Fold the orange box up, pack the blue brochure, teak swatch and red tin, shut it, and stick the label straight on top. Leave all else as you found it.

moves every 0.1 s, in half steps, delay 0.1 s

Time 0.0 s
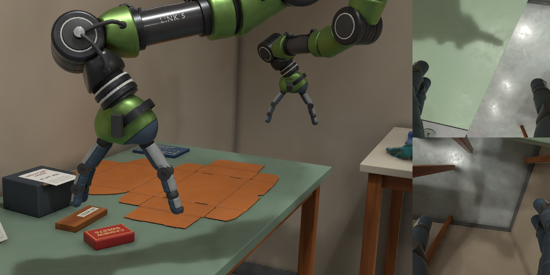C513 R574589708500600500402500521126t500425646i512574647m488574647e604513643 L475572452500600500598500479126t500575645i512426647m488426647e535489483

R502498499 L503498501
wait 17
R501500497501500502500t500501500i500499500m500499500 L503498501499500503500t500499500i500501500m500501500
R497496477504500505500t500509500i500491500m500491500 L506498515495494513500t500491500i500509500m500509500
R493492453507498512500t500512500i500488500m500488500 L513500529491488526500t500488500i500512500m500512500
R489488435511498515500t500511500i500489500m500489500 L518500542487484536500t500489500i500511500m500511500
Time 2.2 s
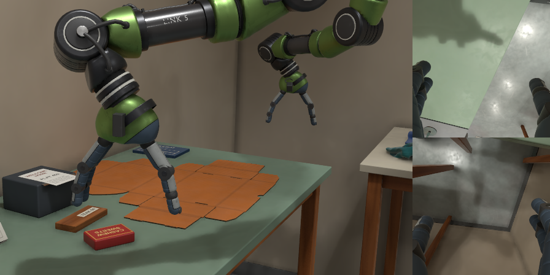C513 R573589707499600501402499521122t500430646i512569647m488569647e605513642 L474572453497600498598503480122t500571646i512431647m488431647e536491484

R489486424512498517500t500510499i500490499m500490499 L521498548487482541500t500489500i500511500m500511500
R483482405511498521500t500511500i500489500m500489500 L525498572491474545500t500489500i500511500m500511500
R477478381511496526500t500511500i500489500m500489500 L529498603498462551500t500489500i500511500m500511500
R472474360508496529500t500512500i500488500m500488500 L535500631512452547500t500489500i500511500m500511500
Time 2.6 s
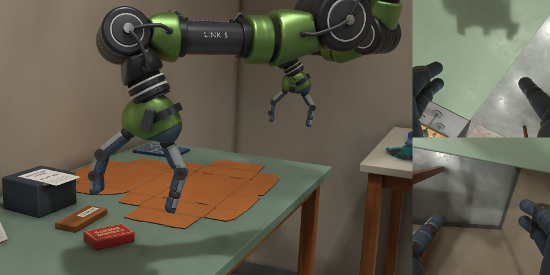C513 R570587694489599508403488520094t500443646i512555647m488555647e612518629 L477572462475596490597524491094t500557646i512445647m488445647e554506492

R470472350505494531500t500511498i500489497m500489497 L540498646524448540500t500489498i500511497m500511497
R468470346502496530500t500511494i500489493m500489493 L539498651535448526500t500489494i500511494m500511494
R468472346499494527500t500512488i500488487m500488487 L538498653543448514500t500488489i500512488m500512488
R468472346497496523500t500512485i500488486m500488486 L537498654546446500500t500487485i500513486m500513486
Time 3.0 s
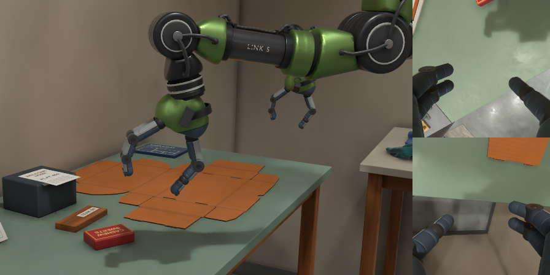C513 R565582670473596511406472516066t500457643i512541643m488541643e626519612 L482572485458590491588543522067t500543643i512459643m488459643e574515501

R466472347496494521500t500509491i500493494m500493494 L535498655545446489500t500490491i500507493m500507493
R466472347495496518500t500508498i500495499m500495499 L533498656542444475500t500492498i500505499m500505499
R466472347494496516500t500503498i500497498m500497498 L532500658534444463500t500498498i500503498m500503498
R467472344494496516500t500505498i500496498m500496498 L530498659524442450500t500496498i500503498m500503498
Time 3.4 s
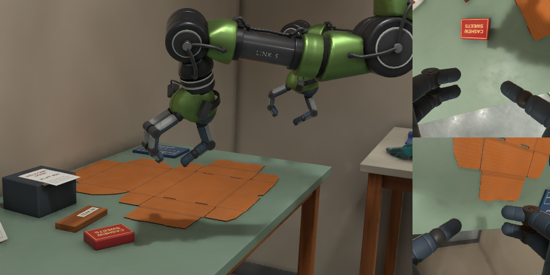C513 R559578646463592509409462514045t500469632i512531634m488531634e640517606 L488572510465594501577529557045t500531633i512469634m488469634e580517505

R467472344496496517500t500512493i500491496m500491496 L530498659514440442500t500488493i500509495m500509495
R467474344498496520500t500499499i500500499m500500499 L530498659506438447500t500500498i500500498m500500498
R467474344501496522500i500502499m500502499 L533498660502438460500
R467474344501494523500 L534498659500438476500
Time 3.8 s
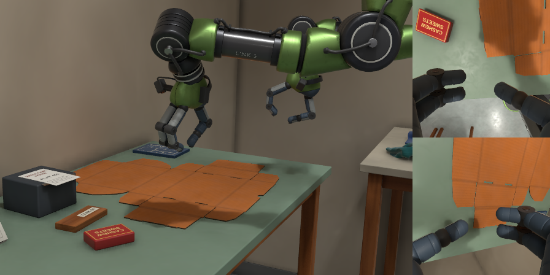C513 R553573621454588508413453513034t500475628i512526631m488526631e649516612 L493572535492600500558504581034t500525628i512474630m488474630e574516509

R469472348501494522500 L536498659502438488500
R475478378499496518500t500499500 L534498642503446497500
R485486419 L528498621504458498500
R492494457 L518498582503474501500
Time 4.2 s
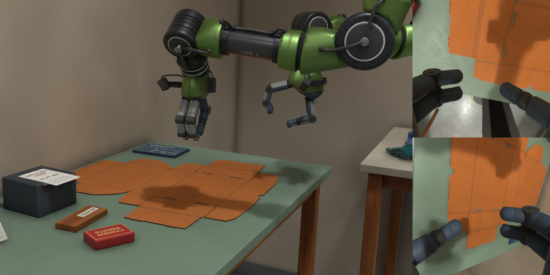C513 R548569599444583508418444510042t500470630i512529631m488529631e647516622 L499572560500600499529501596041t500530629i512471630m488471630e575516515

L508498544
hold
hold
hold
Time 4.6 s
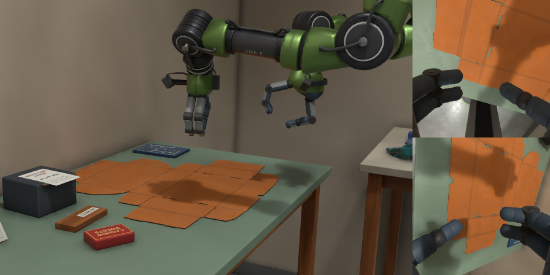C513 R547569595443582507419443510042t500470630i512529631m488529631e645516623 L500572568500600499521501598041t500530629i512471630m488471630e576516517

hold
hold
hold
R503498501 L502498499
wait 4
B504502492
B511504475
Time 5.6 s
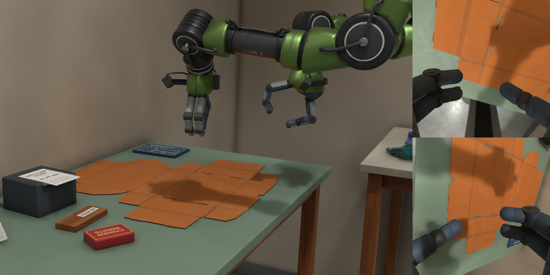C513 R547569595443582507419443510042t500470630i512529631m488529631e645516623 L500572568500600500521500598041t500530629i512471630m488471630e576516517

B519507458
B524509448
B524509448
B520507458
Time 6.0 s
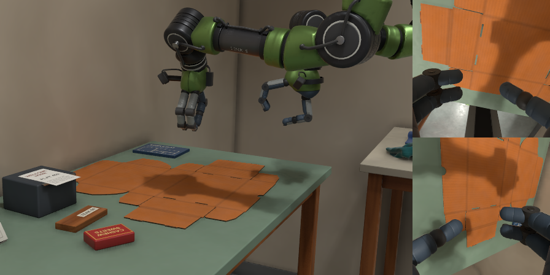C513 R545568603444582513420443519042t500470630i512529631m488529631e645516620 L496572581499600500532500595041t500530629i512471630m488471630e565516522

B511504475
R511496498
hold
hold
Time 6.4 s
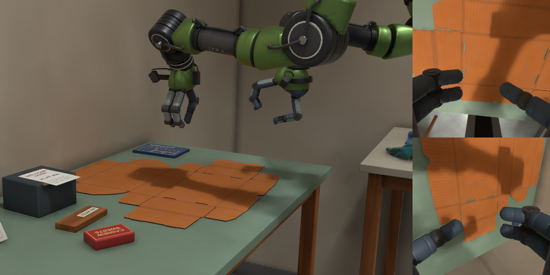C513 R542569610446582518422443526042t500470630i512529631m488529631e645516618 L490573591500600499540500592041t500530629i512471630m488471630e557516527

hold
hold
hold
hold
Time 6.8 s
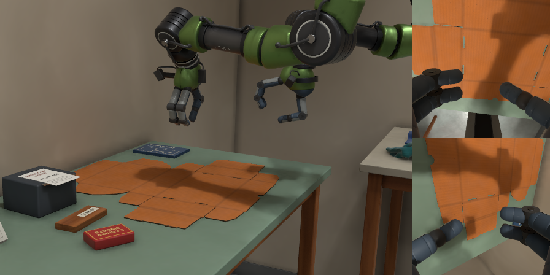C513 R544568609446582518422443526042t500470630i512529631m488529631e645516618 L493572591499600500539500592041t500530629i512471630m488471630e557516527

hold
hold
hold
hold
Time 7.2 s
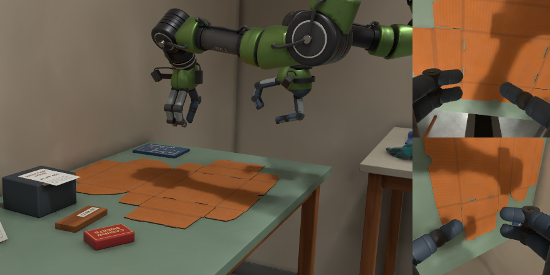C513 R543569609446582518422443526042t500470630i512529631m488529631e645516618 L492572591500600500539500592041t500530629i512471630m488471630e557516527

hold
hold
R502504499 L502504499
R503516498e500516500 L503514498e500516500
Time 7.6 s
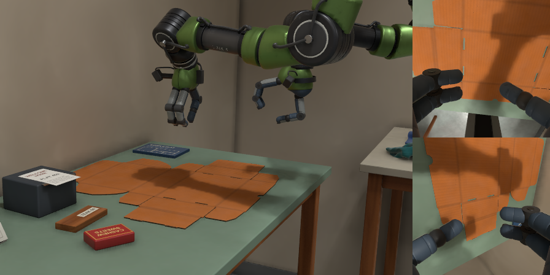C513 R543568609446582518422443526042t500470630i512529631m488529631e645516618 L492572591500600500539500592041t500530629i512471630m488471630e557516527

R503532498e500534500 L503532498e500534500
R502552499e500550500 L503552498e498550501
R502564499e499556498 L502564499e498556501
R500564500e500558500 L500564500e498556501
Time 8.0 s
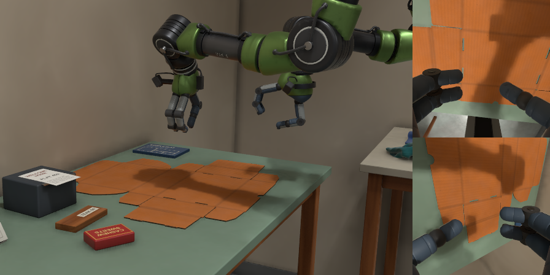C513 R543573609446582518422443526042t500470630i512529631m488529631e645520618 L492577591500600500539500592041t500530629i512471630m488471630e557520527

R502562499e500556500 L500562500e498556501
R502556499e500556500 L502554499e498556501
R503550501e500556500 L502550499e500556500
R502540499e499556498 L502538499e500554500
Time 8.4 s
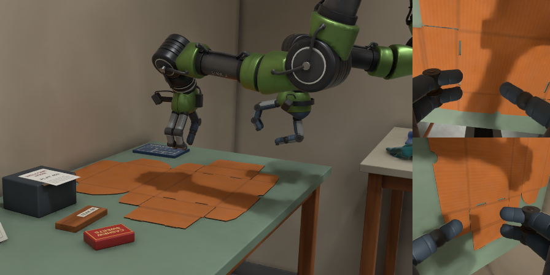C513 R543583609446582518422443526042t500470630i512529631m488529631e645530618 L492587591500600500539500592041t500530629i512471630m488471630e557529527

L502522499
R502510499
L502502499
hold
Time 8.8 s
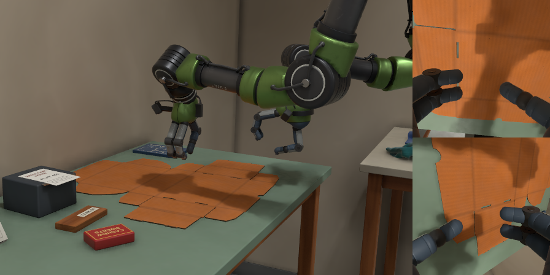C513 R543588609446582518422443526042t500470630i512529631m488529631e645536618 L492592591500600500540500592041t500530629i512471630m488471630e557536527

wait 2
E509501
E527503
E544504
E546504
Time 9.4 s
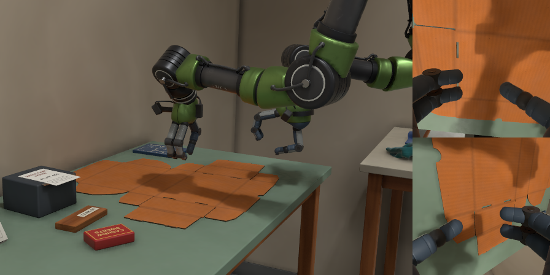C513 R543589609446582518422443526042t500470630i512529631m488529631e645536618 L492592591500600500539500592041t500530629i512471630m488471630e557536527

hold
hold
hold
hold
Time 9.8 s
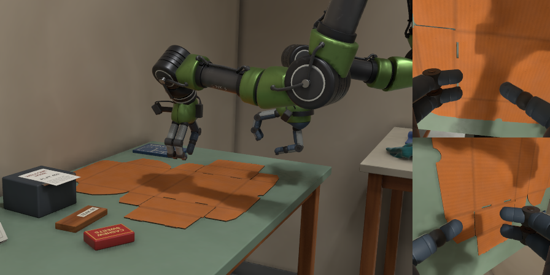C513 R543589609446582518422443526042t500470630i512529631m488529631e645536618 L492592591500600500539500592041t500530629i512471630m488471630e557536527

hold
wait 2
R498526479 L507536512
R495554459 L515574524
R493576449 L517602530
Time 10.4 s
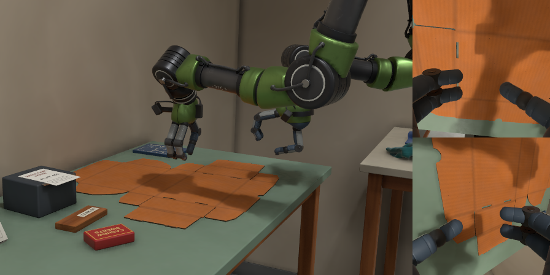C513 R543589609446582518422443526043t500470630i512529631m488529631e645536618 L492593591500600500539500592041t500530629i512471630m488471630e557536527

R494582450 L515604524
R496576465 L512590517
R499566477 L508570508
R501550487 L503552503
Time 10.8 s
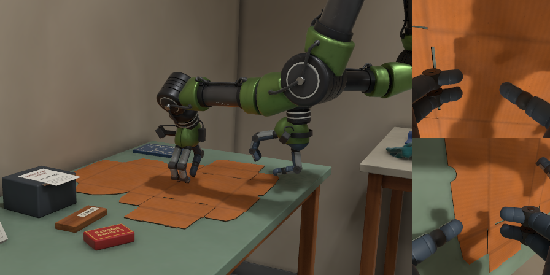C513 R542602601446582518422443526043t500470630i512529631m488529631e641537620 L494609596500600499540501592041t500530629i512471630m488471630e555535530

R501536493 L503538501
L504524498
R502510499 L503516497500500500500
Lt500502502m500500501
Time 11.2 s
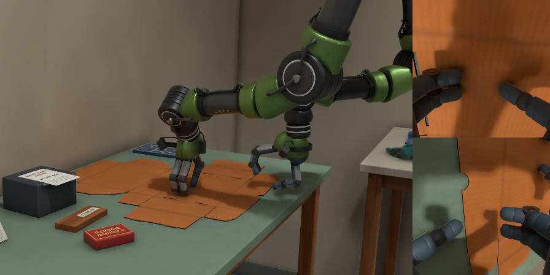C513 R542609600446582518422443526043t500470630i512529631m488529631e639537620 L495615597500600500540500592040t500529628i512471630m488471630e554534531

Lt500502503i500500501
Lt500503503
hold
Lt500503504m500500502
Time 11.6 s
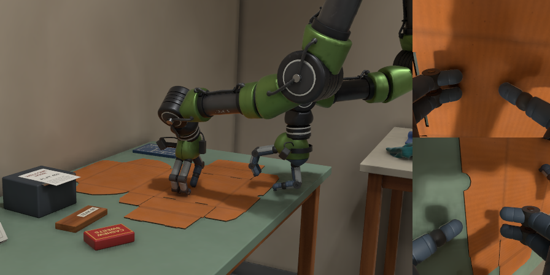C513 R542609600446582518422443526043t500470630i512529631m488529631e639538619 L495615597500600501540499592041t500529628i512471630m488471630e553534531

Lt500504504i500500502
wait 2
R496500500 Lt500505503
hold
Lt500505503
Lt500506504
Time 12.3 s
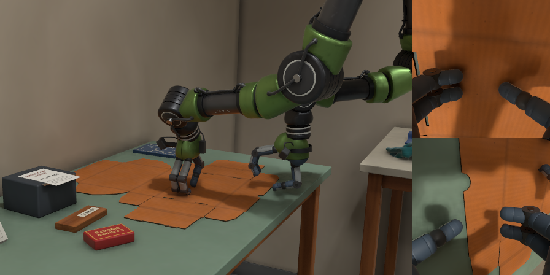C513 R542609600446582518422443526043t500470630i512529631m488529631e639538619 L495615596500600501540499592040t500529629i512471631m488471630e553534531

Li500499501
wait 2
R500510500 L501520497t500507504m500499501
R500520500 L501522497
R494520502 L501526497
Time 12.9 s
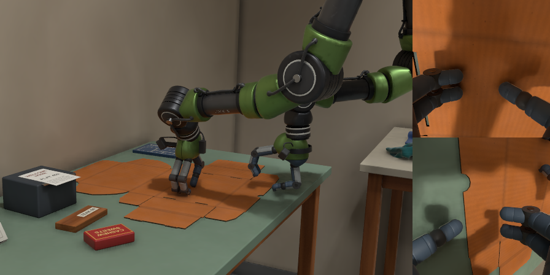C513 R541610599446582518422443526043t500470630i512529631m488529631e639538619 L495615596500600501540499592040t500529629i512471631m488471631e553534531

R488514507 L501528497t500508504i500498501
R482506510
R479504511 Lm500498502
R476504510
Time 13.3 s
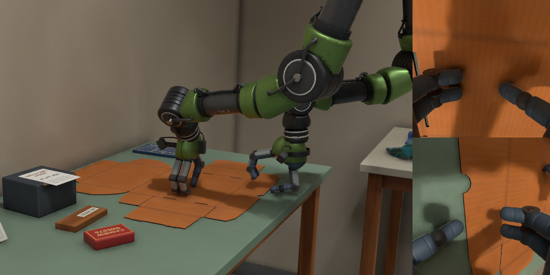C513 R540612600446582518422443526041t500471629i512529631m488529631e637538619 L495615596500600502540498592040t500529629i512471630m488471630e553534531

R476504510t500498501 Lt500509505
R482504508
R487502506t500498502
R489498505501500502500 Lt500510505i500498502
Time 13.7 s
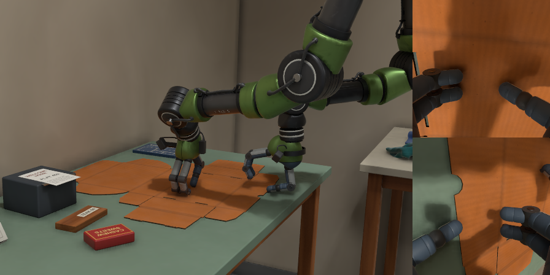C513 R538611601446582518422443526043t500469628i512529631m488529631e635538618 L495615596500600502540498592040t500529629i512471630m488471630e553534531

R489492505502500504500
R492484506t500500502
R492476506502500506500
R488464507t500503500 Lt500511506m500497503
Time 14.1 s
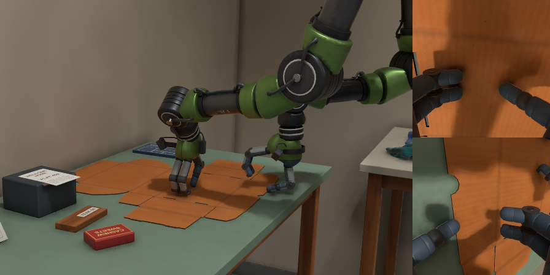C513 R538610601445582518422442526046t500466631i512529631m488529631e635538618 L494615596500600502540498592040t500529629i512471630m488471630e553534531

R482452508t500505499 Li500497502
R467440514t500506498
R452434520498500496500 L503528497
R438442527497500493500t500501499 Lt500512506
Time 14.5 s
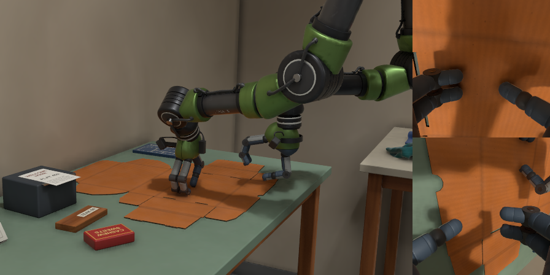C513 R535602603444581519423441525042t500470630i512529631m488529631e636538617 L494615597500600502540498592040t500529629i512471630m488471630e553534531

R426452532496500491500 Li500497502
R421472538497502493500
R420492543499504494500 Lt500513506m500496503
R434514548499508494500
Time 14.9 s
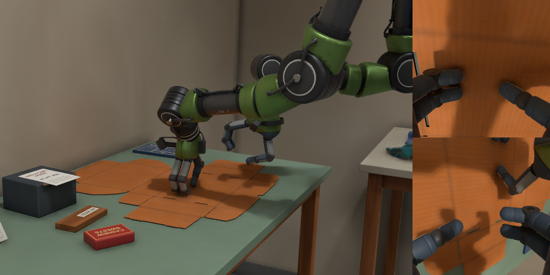C513 R524595607448583517421445527042t500470630i512529631m488529631e625539615 L494615596500600502540498592040t500529629i512471631m488471630e553534531

R450530550499512494500
R463540546498512494500 Li500496502
R470540537498510494500 Lt500514506
R479530522
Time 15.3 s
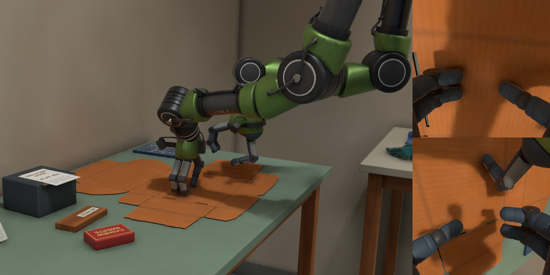C513 R515599615451585520421448532042t500470630i512529631m488529631e615539614 L494615596500600502540498592040t500529629i512471631m488471630e553534531

R491512508499502498500
R510482483501494502500 Lm500495503
R531454461502488506500 Lt500515506
R555442450503486507500
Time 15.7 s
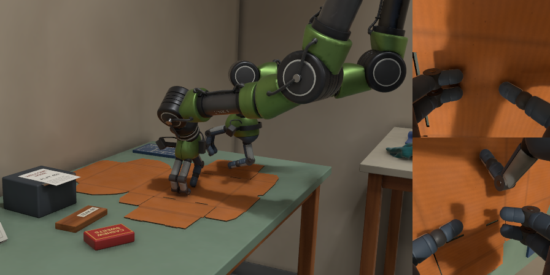C513 R515600615452585520421448532042t500470630i512529631m488529631e612539614 L494615596500600502540498592040t500529629i512471631m488471630e553534531

R570442455500492504500
R573446477486514497500
R568452501472538490500 Lt500516505i500495502
R558468519457562481500 Lm500494503
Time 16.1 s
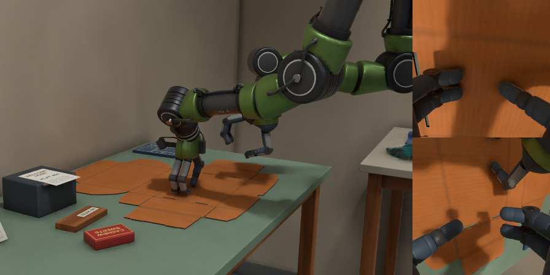C513 R526590608450585517421448533042t500470630i512529631m488529631e624539614 L494615596500600502540498592041t500529629i512471631m488472630e553534531

R550486526449576476500
R545500529442584472500
R543508529440588471500
R541510530438590472500 Lt500516505
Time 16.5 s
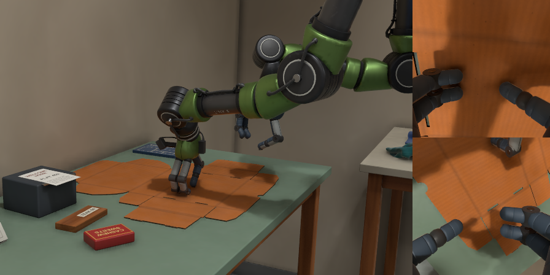C513 R535588612467594509439472574042t500470630i512529630m488529630e627539614 L494615596500600502540498592041t500530629i512471631m488472630e553534531

R541510530438590472500 Lm500493503
R542510532439590474500
R542510532439590474500 Lt500517505
R544512531438590472500
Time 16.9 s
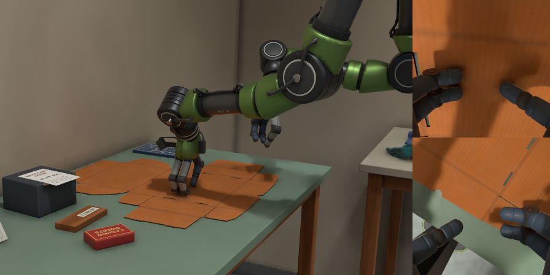C513 R542589616482598488483509598042t500470630i512529630m488529630e629539611 L494615596500600502540498592041t500530629i512471631m488472630e553534531

R543512529441586473500 Lm500493503
R534510523454568478500
R522506517470546485500
R510504509484524494500 Lm500493503
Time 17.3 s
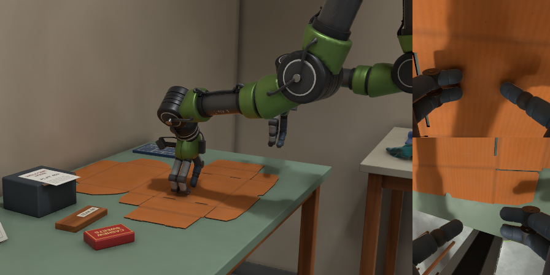C513 R549591620485593466529537588042t500470630i512529630m488529630e633538607 L494615596500600502540498592042t500530629i512471631m488471630e553534531

hold
R499502503497504499500
Lt500516506m500492503
hold
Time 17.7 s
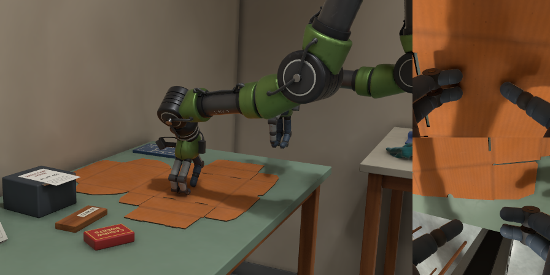C513 R550591621484591462536541584042t500470630i512529631m488529630e634538605 L494615596500600502540498592042t500531629i512471631m488471630e553534531

hold
R512470493504496500500
R523444483508490503500
R523444477516478506500 Lm500493503
R511466476521468508500
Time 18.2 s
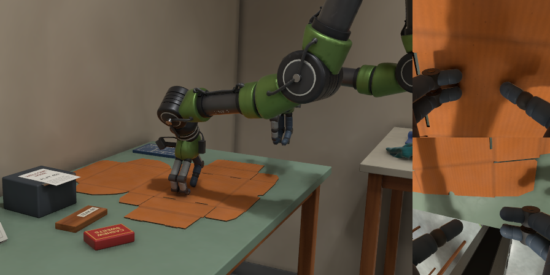C513 R552587620484592464535540585042t500470630i512529630m488529630e635538604 L494615596500600502540498592043t500530629i512470631m488470630e553534531

R497492477524462511500 L504530498
R489508481527460512500
R488514481527460512500 Lm500494503
R486516482527460512500
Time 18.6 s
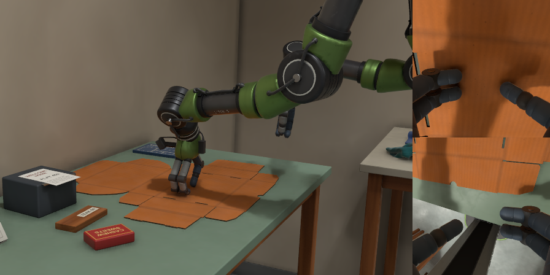C513 R553584616484595473516529594042t500470630i512529631m488529630e638537604 L494615596500600502540498592043t500530629i512470631m488470630e553534531

R486516482527460512500 Li500497502
R486518482527460512500
R486518482527460512500
R486518482527460512500
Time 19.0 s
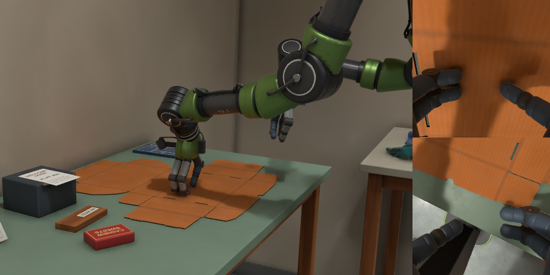C513 R551586613482597485492514599042t500470630i512529630m488529630e639537607 L494615596500600502540498592043t500530629i512470631m488470630e553534531

R488518481529460512500
R488518481529460512500 Lm500495503
R488518481527460512500
R486518482527460512500 Li500498502
